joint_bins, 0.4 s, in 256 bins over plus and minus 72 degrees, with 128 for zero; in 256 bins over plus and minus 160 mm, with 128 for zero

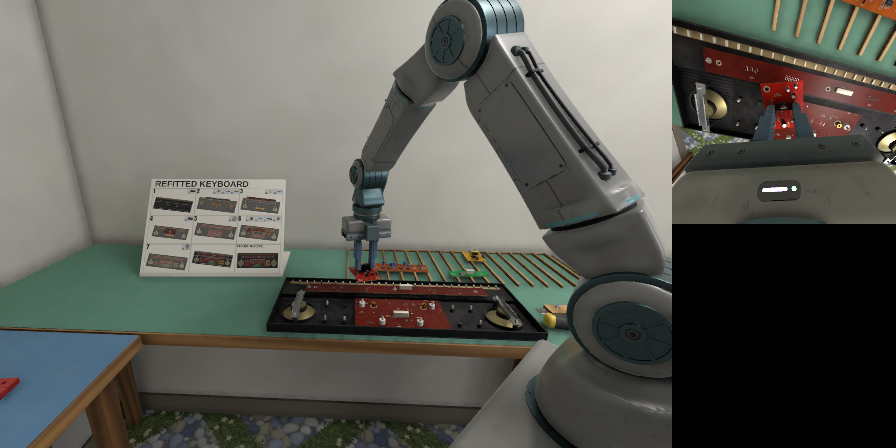R joints -5 32 -19 105 14 45 5, 551 -79 105, 1 0 -100, -44 -90 0, 25. Torso joints 494. Base. Camera 45 465 445, 71 -63 -30, -66 -75 1

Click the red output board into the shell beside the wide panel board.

109 133 125 132 135 121 164 0 128 128 128 128
